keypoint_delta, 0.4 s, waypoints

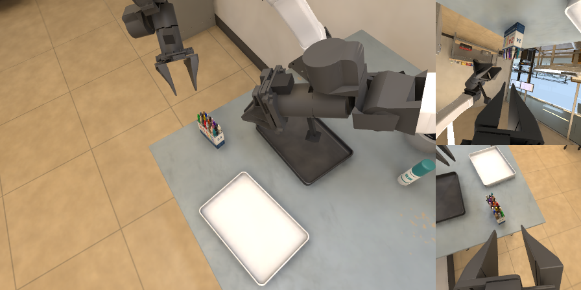R -134 474 414, 13 74 -66, -92 -16 -35, 49. L 14 443 301, -86 38 35, -39 -2 -92, 13. Camera 604, -10 88 47, 99 11 0

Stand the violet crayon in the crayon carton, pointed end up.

done
